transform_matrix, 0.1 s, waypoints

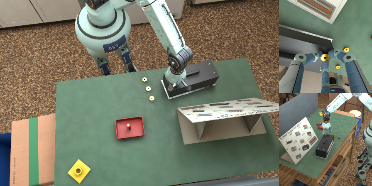R 522 114 118, 0 0 -100, -47 -88 0, 20, tips 0 -18 146, 16 8 146, -15 9 146. Base. Camera 850 -241 1097, -35 18 -92, 51 86 -3
matrix: 0.885 -0.466 -0.001 0.522 -0.466 -0.885 0.002 0.114 -0.002 -0.001 -1.000 0.118; gripper: 0.020; thumb: 0.000 -0.018 0.146; index: 0.016 0.008 0.146; middle: -0.015 0.009 0.146
base: 0.000 0.000 0.000

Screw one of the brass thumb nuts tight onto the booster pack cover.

matrix: 0.569 -0.822 0.000 0.522 -0.822 -0.569 0.002 0.114 -0.002 -0.001 -1.000 0.119; gripper: 0.006; thumb: 0.000 -0.017 0.145; index: 0.014 0.008 0.146; middle: -0.014 0.008 0.146
